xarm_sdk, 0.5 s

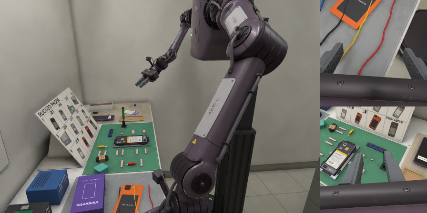R 395 -294 262, 70 48 -53, 57 -82 1, 34. L 322 494 71, 27 -60 -75, -91 -42 0, 97. Base. Camera 335 936 562, -5 -94 -34, -100 6 0
right.set_servo_cartesian([395.4, -293.5, 262.3, 179.2, -58.0, 35.5])
right.set_gripper_position(262)
left.set_servo_cartesian([322.1, 493.9, 70.6, 179.7, -41.0, -65.2])
left.set_gripper_position(752)
base.move(0.0, 0.0, 0.0)

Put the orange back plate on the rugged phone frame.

right.set_servo_cartesian([395.1, -292.8, 262.9, 179.1, -58.1, 35.6])
left.set_servo_cartesian([321.9, 494.1, 70.5, 179.7, -41.1, -65.2])
base.move(-71.2, 53.7, -16.9)
